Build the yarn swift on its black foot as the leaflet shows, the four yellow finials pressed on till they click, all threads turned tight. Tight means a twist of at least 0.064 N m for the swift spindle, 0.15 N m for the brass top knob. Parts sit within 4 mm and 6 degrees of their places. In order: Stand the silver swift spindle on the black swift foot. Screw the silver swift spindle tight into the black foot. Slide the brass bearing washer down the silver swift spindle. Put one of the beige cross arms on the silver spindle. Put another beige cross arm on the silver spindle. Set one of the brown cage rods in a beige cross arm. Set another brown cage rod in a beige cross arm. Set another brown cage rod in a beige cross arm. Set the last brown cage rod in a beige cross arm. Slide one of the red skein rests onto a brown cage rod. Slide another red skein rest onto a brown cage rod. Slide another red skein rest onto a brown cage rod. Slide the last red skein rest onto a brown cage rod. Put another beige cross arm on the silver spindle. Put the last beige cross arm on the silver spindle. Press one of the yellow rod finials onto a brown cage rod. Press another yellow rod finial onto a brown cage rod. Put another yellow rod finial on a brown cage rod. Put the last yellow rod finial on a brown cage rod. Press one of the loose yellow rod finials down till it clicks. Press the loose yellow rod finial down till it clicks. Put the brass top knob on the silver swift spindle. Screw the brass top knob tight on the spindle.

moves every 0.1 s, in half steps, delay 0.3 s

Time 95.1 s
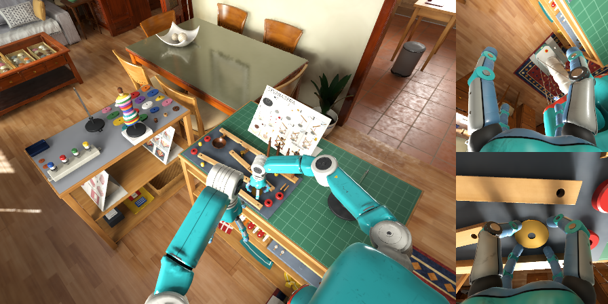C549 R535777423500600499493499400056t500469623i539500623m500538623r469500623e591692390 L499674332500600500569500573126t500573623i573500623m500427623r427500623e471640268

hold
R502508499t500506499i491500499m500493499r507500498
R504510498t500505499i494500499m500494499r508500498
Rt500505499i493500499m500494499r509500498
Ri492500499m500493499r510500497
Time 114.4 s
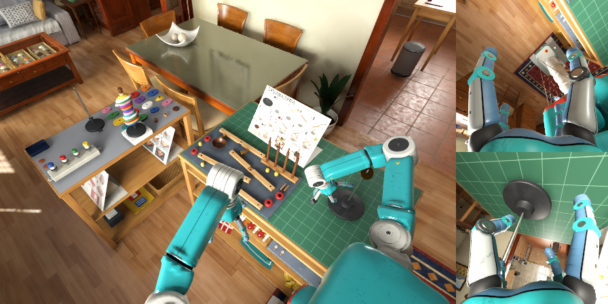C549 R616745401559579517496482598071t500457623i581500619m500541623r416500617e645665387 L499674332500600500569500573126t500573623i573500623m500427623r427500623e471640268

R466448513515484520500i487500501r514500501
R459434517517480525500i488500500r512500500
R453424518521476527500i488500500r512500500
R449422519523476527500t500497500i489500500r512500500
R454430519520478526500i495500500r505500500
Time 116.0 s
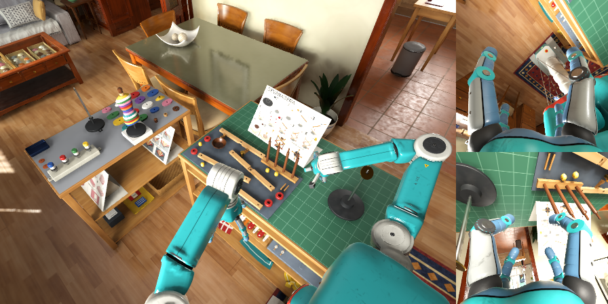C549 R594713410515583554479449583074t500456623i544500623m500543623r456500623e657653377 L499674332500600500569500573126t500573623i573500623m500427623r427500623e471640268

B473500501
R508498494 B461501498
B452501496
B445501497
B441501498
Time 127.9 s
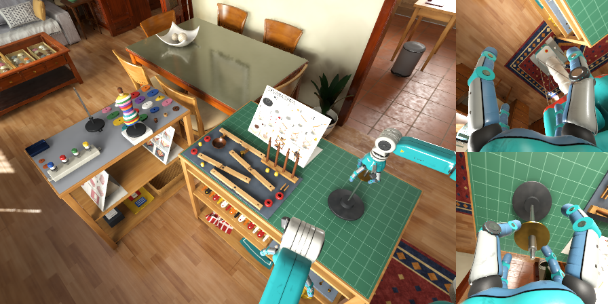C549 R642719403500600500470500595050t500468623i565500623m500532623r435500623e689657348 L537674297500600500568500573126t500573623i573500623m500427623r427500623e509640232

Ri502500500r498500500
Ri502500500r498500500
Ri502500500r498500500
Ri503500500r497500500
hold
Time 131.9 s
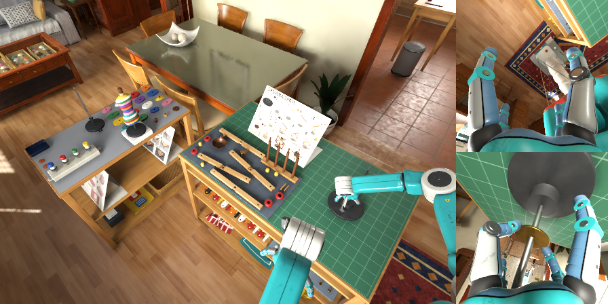C549 R642755403554578532470482594049t500469623i580500619m500531622r419500619e668673358 L537674297500600500568500573126t500573623i573500623m500427623r427500623e509640232

R501512497
hold
hold
Rt500492500m500505500
Rt500489501m500507501
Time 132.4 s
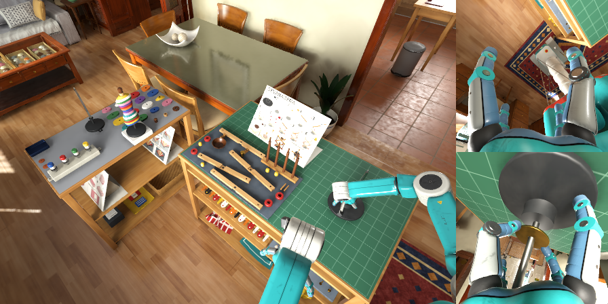C549 R642762403553578532470482594049t500469623i580500619m500531622r419500619e666678359 L537674297500600500568500573126t500573623i573500623m500427623r427500623e509640232

Rt500487502m500507501
Rt500489501i501500500m500507501
R501500502t500492499m500507500
Rt500496499m500506500
Rm500506500
Rm500506500
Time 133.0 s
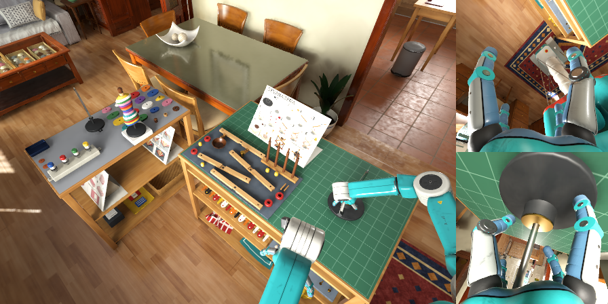C549 R642762402553578532470482594072t500454624i580500619m500539624r419500619e666678359 L537674297500600500568500573126t500573623i573500623m500427623r427500623e509640232

hold
hold
R480492492
R461484486
R449476484
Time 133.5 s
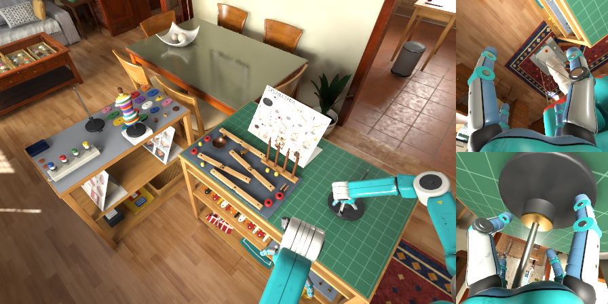C549 R642762403553578532470482594082t500452623i581500619m500547623r419500619e666678359 L537674297500600500568500573126t500573623i573500623m500427623r427500623e509640232

R446470483
R438458480
R433454478
R439458482
R454468485
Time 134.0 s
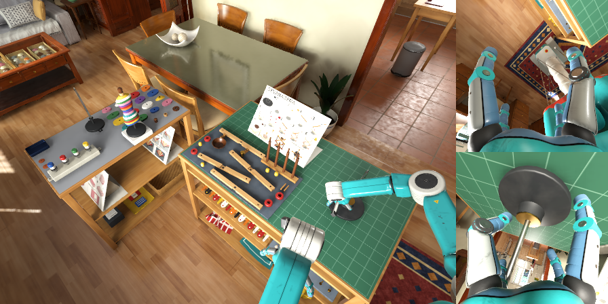C549 R632757400553578532470482594083t500452623i581500619m500548623r419500619e660677360 L537674297500600500568500573126t500573623i573500623m500427623r427500623e509640232

R478484491
hold
hold
hold
Rt500496500i498500501m500504500r502500501
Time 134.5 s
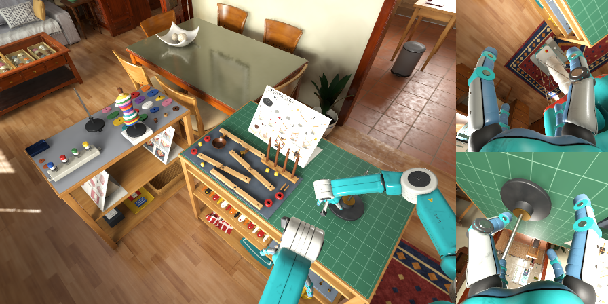C549 R618747395553578532470482594083t500452623i581500619m500548623r419500619e653675360 L537674297500600500568500573126t500573623i573500623m500427623r427500623e509640232

Rt500492500i495500503m500508500r505500503
Rt500488500i494500503m500512500r506500503
Rt500483500i495500503m500515500r505500503
Rt500484500i496500502m500517500r504500502
Rt500489500
R502500499t500497500m500507499
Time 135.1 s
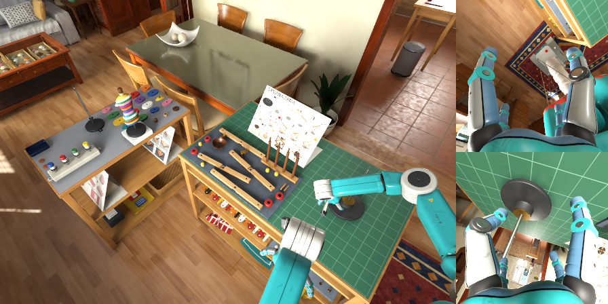C549 R618747395553578532470482594103t500441623i576500622m500557624r424500621e653675360 L537674297500600500568500573126t500573623i573500623m500427623r427500623e509640232

Rt500499499
Rt500499500i499500500
R497502499499502503500t500504500i495500500m500496500r505500500
R484512495493510517500t500512500i488500500m500488500r513500500
R468522490488518533500i488500500m500488500r512500500
R461526489485522541500t500509500i489500500m500489500r511500500
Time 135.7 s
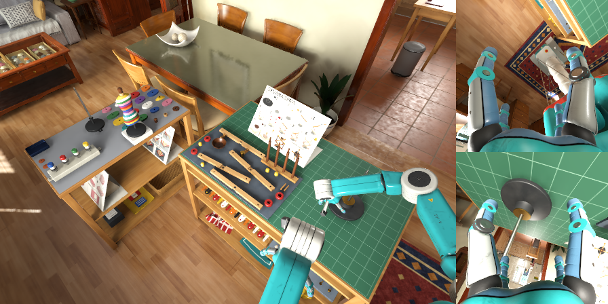C549 R618747395553578532470482594126t500428623i573500623m500573623r426500623e653675360 L537674297500600500568500573126t500573623i573500623m500427623r427500623e509640232

R455530487483524545500t500506500i489500500m500489500r511500500
R455530487484524547500t500505500i489500500m500489500r512500500
R455530487484522547500t500505500i489500500m500489500r511500500
R461528489485520541500t500506500i489500500m500489500r512500500
R468524490489518535500t500507500i489500500m500489500r512500500
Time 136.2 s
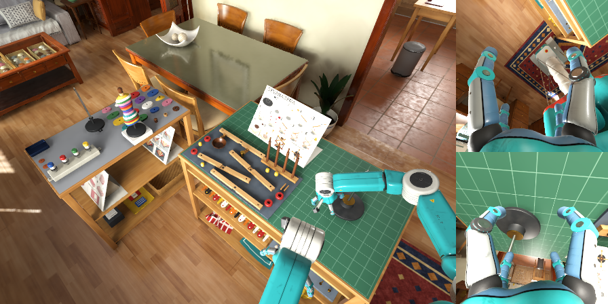C549 R609753393532594515491487599101t500442624i557500624m500557623r443500623e655677360 L537674297500600500568500573126t500573623i573500623m500427623r427500623e509640232

R481514494493512522500t500508500i489500500m500488500r512500500
Rt500509500i488500500m500488500r511500500
Rt500509500i494500500m500495500r505500500
Rt500511500i495500500m500495500r504500500
Rt500503499i497500499m500497499r503500499
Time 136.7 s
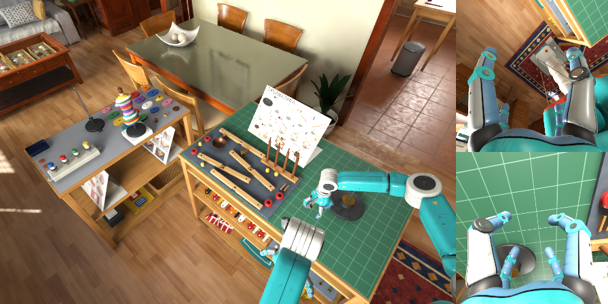C549 R598759390500600500511500599075t500452624i540500624m500540624r461500623e659682360 L537674297500600500568500573126t500573623i573500623m500427623r427500623e509640232

Rt500504499i491500498m500490498r509500498 B501500500
Rt500505500i499500500m500499500r501500500 B507500500
Rt500505500 B517500500
Rt500501500i502500500m500502500r498500500 B528500499
Rt500502500i501500500m500502500r498500500 B539500499
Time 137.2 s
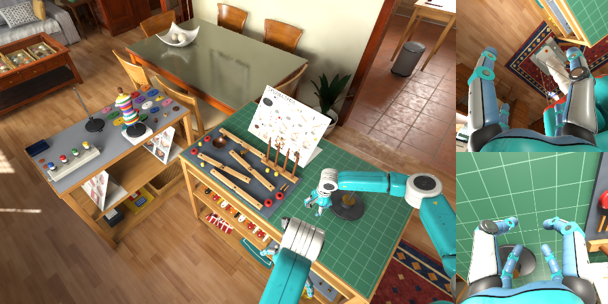C549 R598759390500600500511500599052t500463623i529500623m500529622r471500622e658682361 L537674297500600501568500573126t500573623i573500623m500427623r427500623e508640233

Ri501500500 B548500498
B556500498
B561500497
B564499496
B565499497
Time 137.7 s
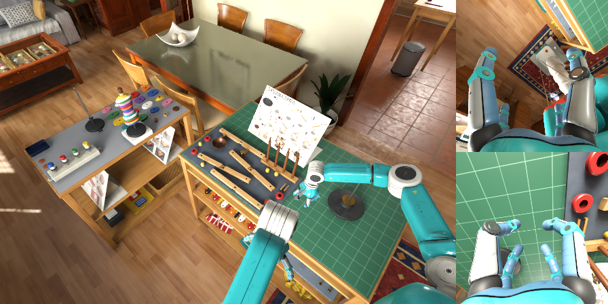C549 R585759401500600500511500599050t500468623i531500623m500531623r469500623e646682372 L524674309500600501568500573126t500573623i573500623m500427623r427500623e496640244

B564499500
B561499501
B553499501
B546499502
B536499502
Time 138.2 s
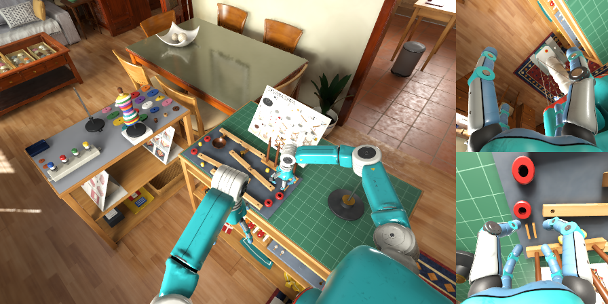C549 R560759427500600500512500599050t500468623i532500623m500532623r468500623e619681399 L497674335500600500569500572126t500573623i573500623m500427623r427500623e466640273

B525499502
B513499503
hold
hold
hold
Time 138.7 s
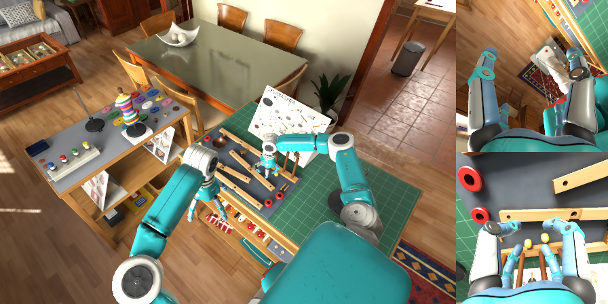C549 R546759441500600500513500599050t500468623i532500623m500532623r468500623e606681410 L483674350500600500569500572126t500573623i573500623m500427623r427500623e454640285

hold
hold
hold
hold
hold
